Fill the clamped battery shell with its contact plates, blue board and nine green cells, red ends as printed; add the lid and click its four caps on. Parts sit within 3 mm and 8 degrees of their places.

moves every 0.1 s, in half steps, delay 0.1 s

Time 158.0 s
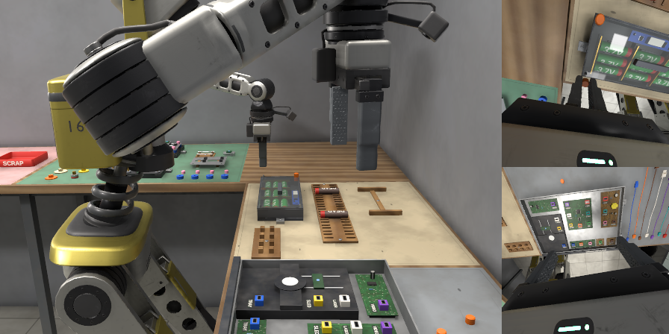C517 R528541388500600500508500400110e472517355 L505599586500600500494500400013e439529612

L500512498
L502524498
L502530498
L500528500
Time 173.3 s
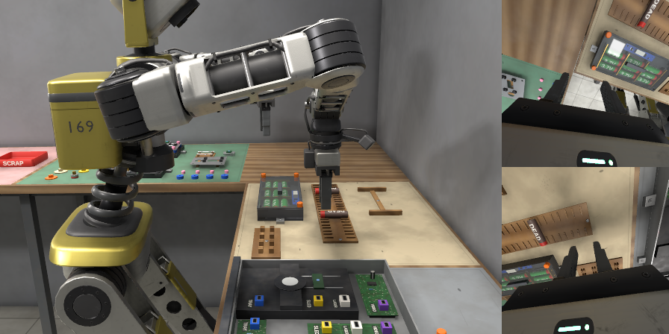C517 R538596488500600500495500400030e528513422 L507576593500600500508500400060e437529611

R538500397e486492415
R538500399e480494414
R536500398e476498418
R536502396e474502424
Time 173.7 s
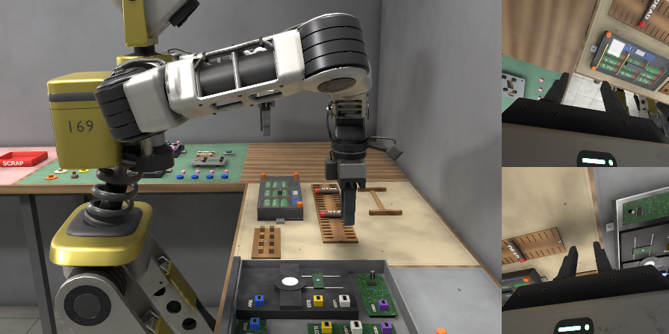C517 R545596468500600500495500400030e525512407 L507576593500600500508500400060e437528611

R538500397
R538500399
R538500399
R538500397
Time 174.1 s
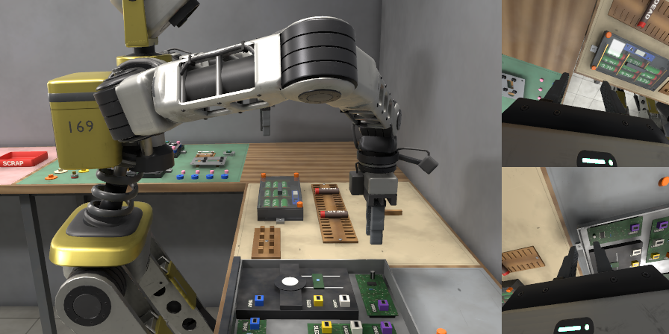C517 R553596446500600500495500400030e519513391 L507576593500600500508500400060e437529611

R536500396e466506449
R536500396e469506458
R538498399e471508462
R536500398e474510468
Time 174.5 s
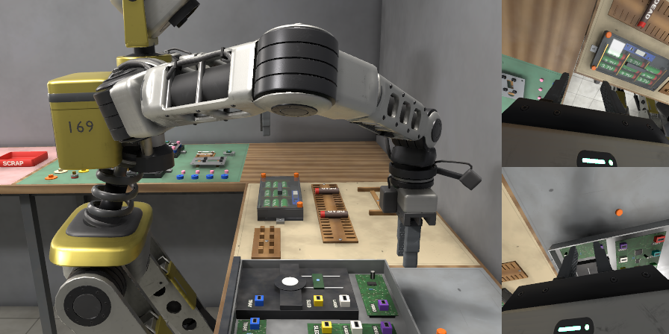C517 R562596422500600500495500400030e510516378 L507576593500600500508500400060e437528611

R535506402e480516474
R528526426e491534483
R516548453
R508550479
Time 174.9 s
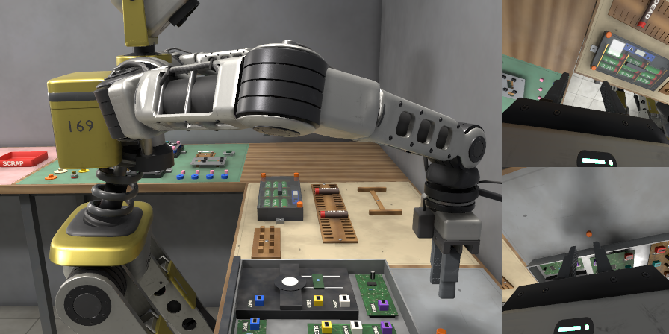C517 R567601405500600500495500400030e507522374 L507576593500600500508500400060e437528611

R502534494
R500518502
hold
hold
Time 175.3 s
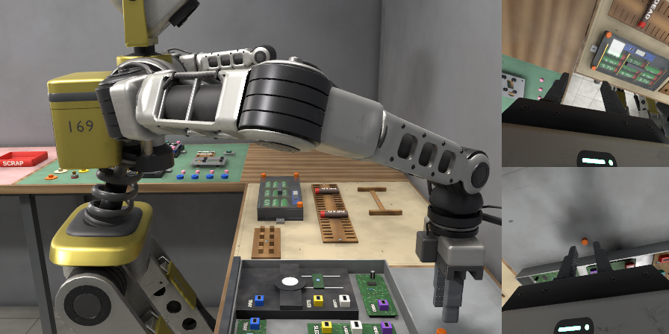C517 R568606405500600500495500400030e508524374 L507576593500600500508500400060e437528611

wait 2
R500510502
R498522502
R498536502
R498540500
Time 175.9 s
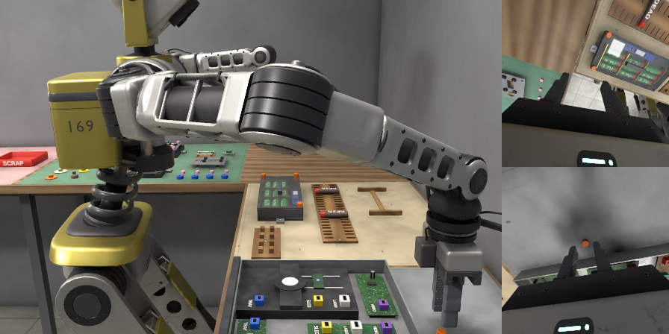C517 R567610405500600500495500400030e509525375 L507576593500600500508500400060e437528611

R498534500
R500522500
R500512500
hold
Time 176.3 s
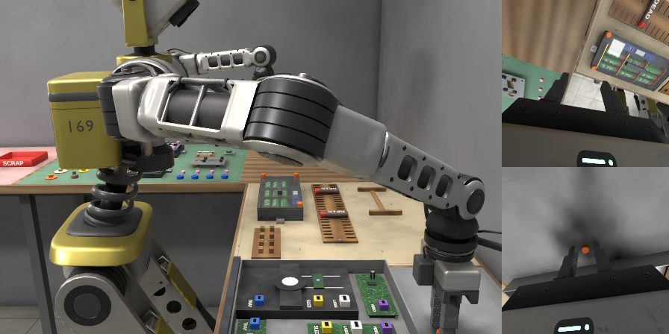C517 R567616405500600500495500400030e510528376 L507576593500600500508500400060e437528611

hold
R500498500500500500470
hold
hold
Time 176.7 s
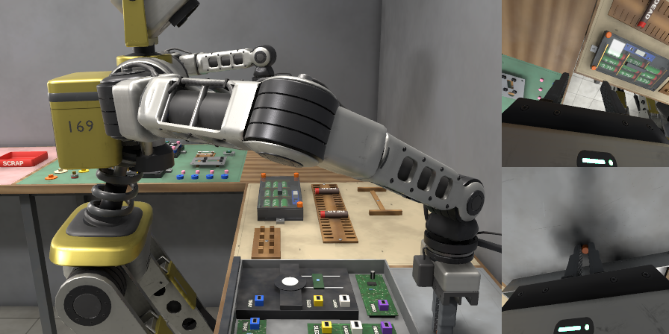C517 R567615405500600500495500400013e510528376 L507576593500600500508500400060e437528611

hold
R500498500
R500482500
R500462500
R500430502
R495412508
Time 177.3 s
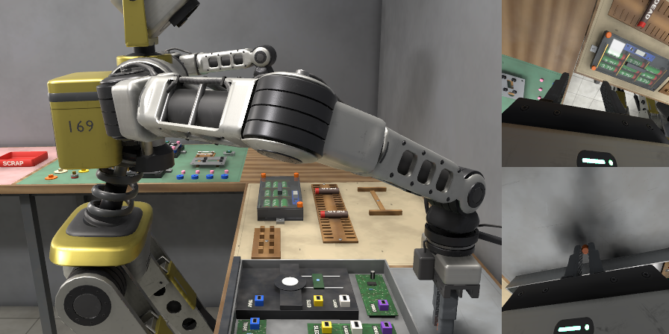C517 R567612405500600500495500400013e509526375 L507576593500600500508500400060e437528611

R481426535
R463456565e500472504
R453482587e509480513
R449494594e515482519
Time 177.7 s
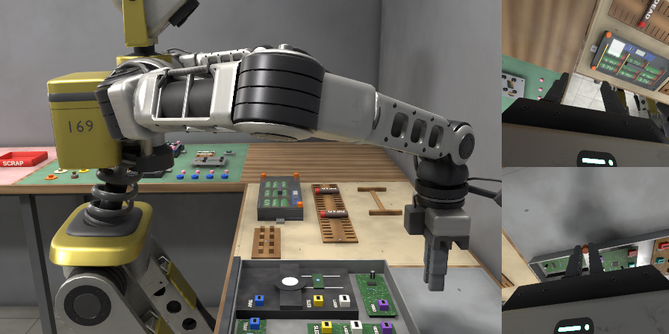C517 R563597412500600500495500400013e507520374 L507576593500600500508500400060e437528611

R447500594
R447500594
R449500596
R449500596
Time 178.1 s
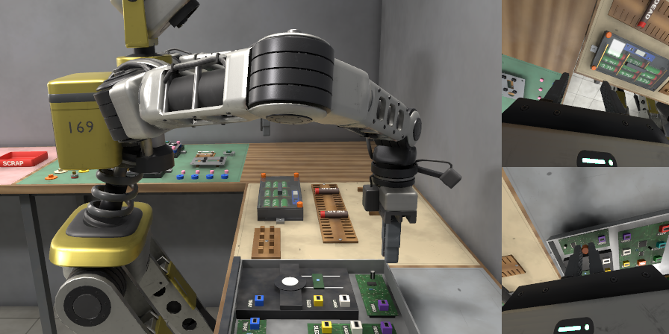C517 R552596432500600500495500400013e511517379 L507576593500600500508500400060e438529611

R449500594
R447500594e536488559
R447500594e535488565
R449498596e535490573
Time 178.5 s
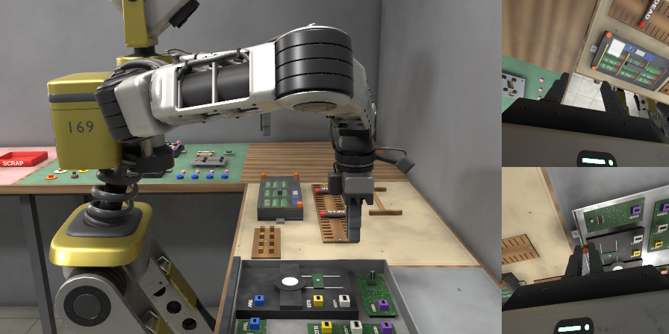C517 R541596452500600499495499400013e518515390 L507576593500600500508500400060e438529611

R447500596e532496579
R449498594e528496582
R449498594e524498586
R449500594e519502592
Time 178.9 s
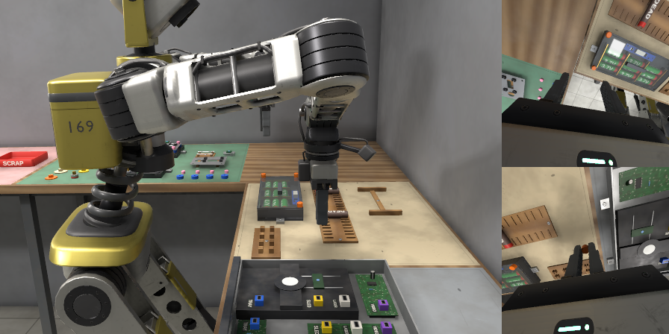C517 R530596473500600499495499400013e525513407 L507576593500600500508500400060e438529611

R447500594e513504593
R447500594e507506593
R449498596e501508596
R449498594e493506598
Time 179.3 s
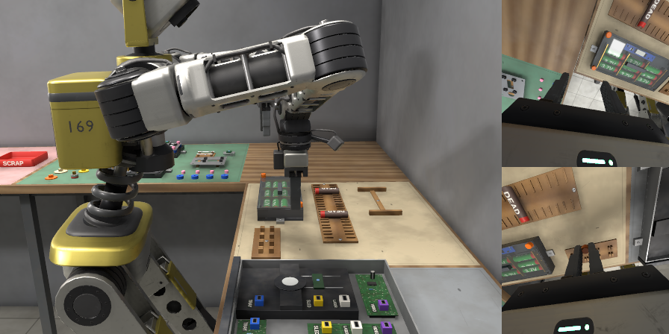C517 R519596493500600500495500400013e528514427 L507576593500600500508500400060e438528611

R449500594e485506599
R449500594
R451502587
R458506573
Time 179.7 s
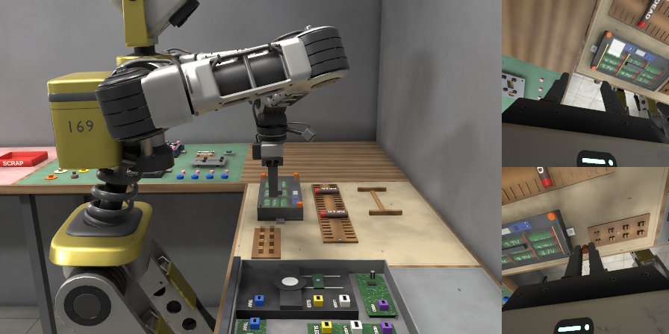C517 R506596516500600499495499400013e524517453 L507576593500600500508500400060e438528611

R474514546
R490520521
R500514506
hold
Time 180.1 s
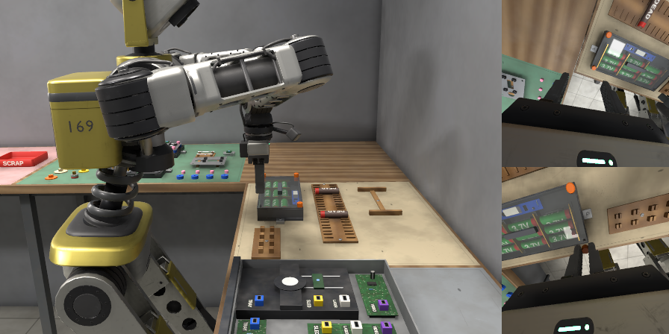C517 R502599524500600500495500400013e521519459 L507576593500600500508500400060e438529611

hold
hold
hold
R500514500
R500526500
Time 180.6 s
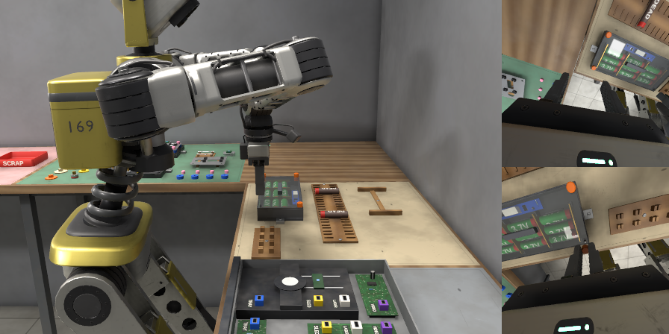C517 R502600524500600500495500400013e521520459 L507576593500600500508500400060e437528611

R500530500
R500526500
R500520500
R500516500
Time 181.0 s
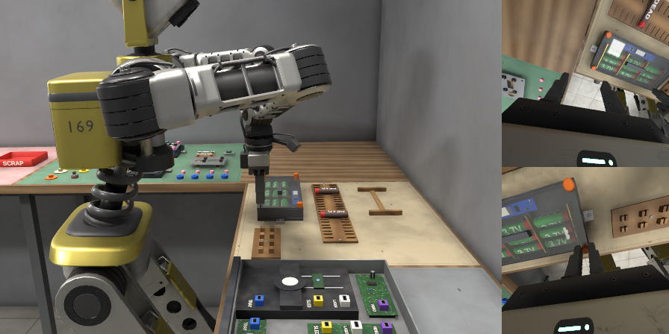C517 R502605524500600500495500400013e521523460 L507576593500600500508500400060e437528611

R500510500
hold
hold
hold
R500500500500500500510
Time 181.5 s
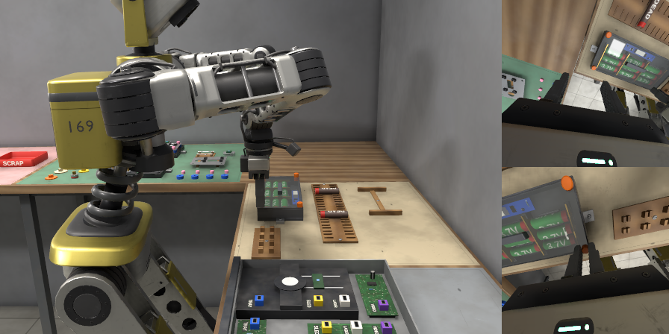C517 R502607524500600500495500400013e521524461 L507576593500600500508500400060e437528611

R500500500500500500506
hold
hold
R500496500
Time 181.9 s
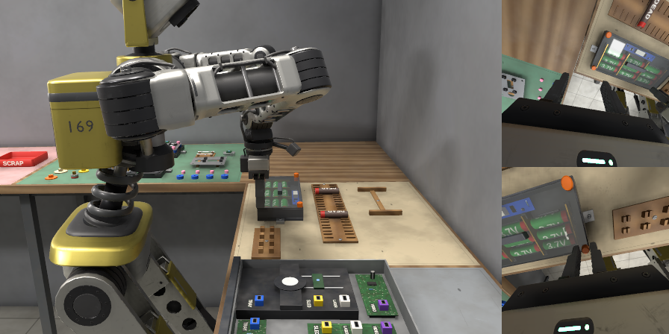C517 R502607524500600500495500400019e521524461 L507576593500600500508500400060e437528611

R500490500
R500488500
R500488500
R500492500
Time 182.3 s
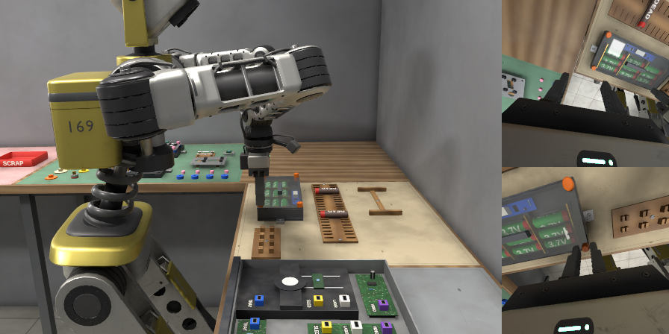C517 R502605524500600500495500400019e521523460 L507576593500600500508500400060e437528611

hold
hold
R500500500500500500481
hold
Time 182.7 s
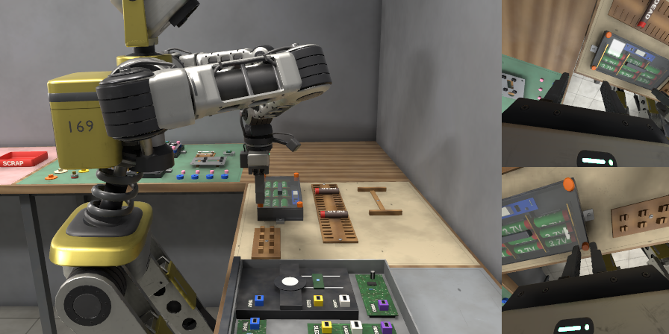C517 R502604524500600500495500400005e521522460 L507576593500600500508500400060e437528611

hold
hold
R500502498
R500510498
R500520500
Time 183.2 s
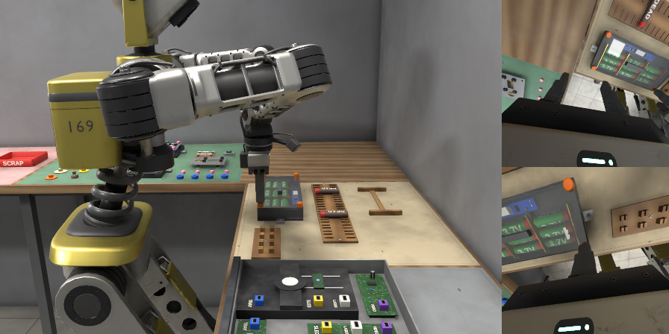C517 R502604524500600500495500400000e521522460 L507576593500600500508500400060e437528611

R500526502
R500532500e502530500
R500534500e502526498
Re500522502
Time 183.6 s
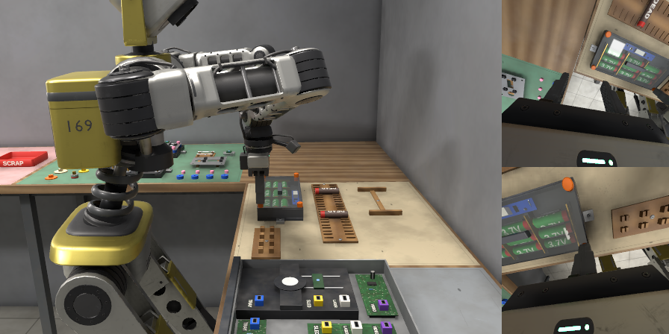C517 R502605524500600500495500400000e521524460 L507576593500600500508500400060e437528611

hold
hold
hold
hold
R500514500
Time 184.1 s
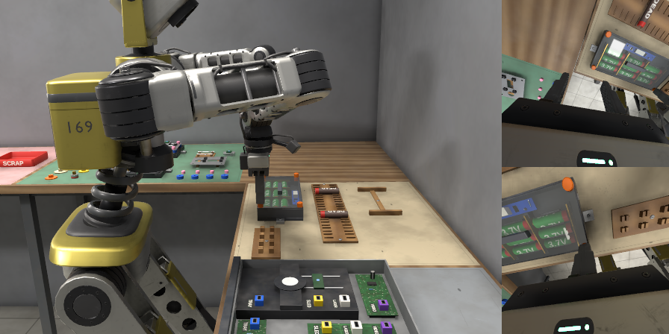C517 R502605524500600500495500400000e522525460 L507576593500600500508500400060e437529611

R500492498
R501452486
R502414468502500500540
R504408444500500500540
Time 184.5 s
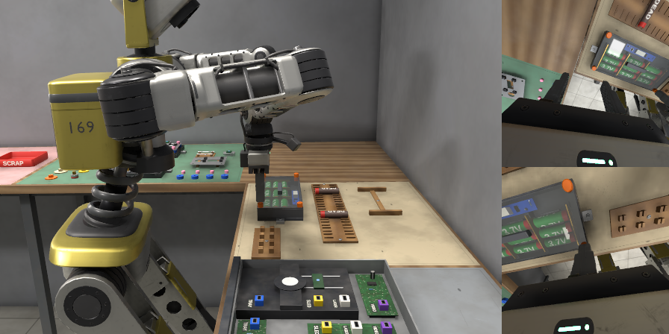C517 R502601523500600500495500400000e522522458 L507577593500600500508500400060e437529611

R505418428500500500540
R506428424500500500521
R505438430
R504456450
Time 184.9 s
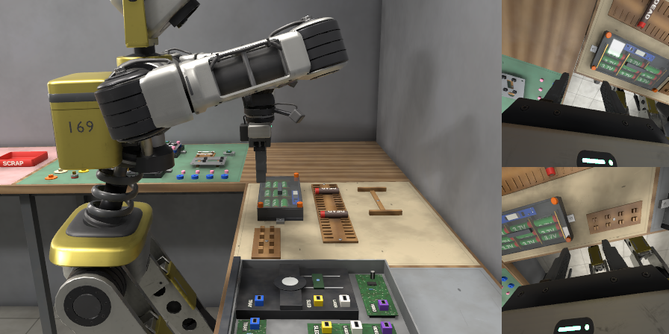C517 R503583509500600501495501400060e525511443 L507576593500600500508500400060e438529611

R502474468
R501488486
hold
hold
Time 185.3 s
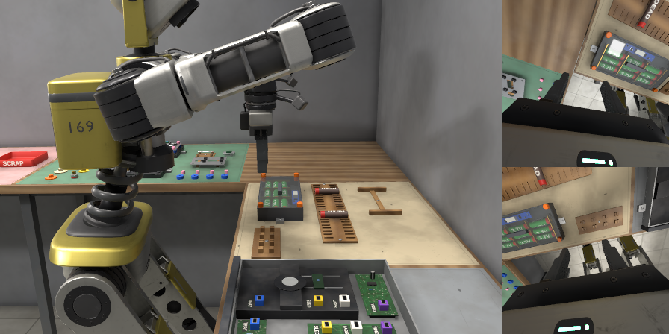C517 R503576502500600501495501400060e526507434 L507576593500600500508500400060e437529611

hold
R500502500
hold
R500502500
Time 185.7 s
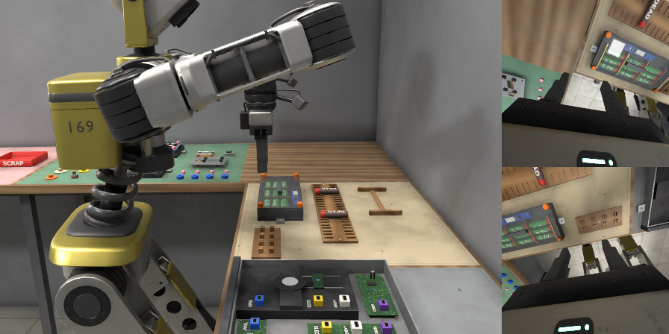C517 R503576502500600500495500400060e526507435 L507576593500600500508500400060e437529611

R500502500
hold
hold
hold
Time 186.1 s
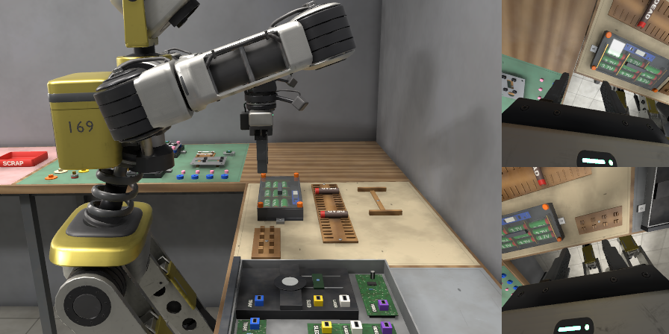C517 R503577502500600500495500400060e526507435 L507576593500600500508500400060e437529611

done
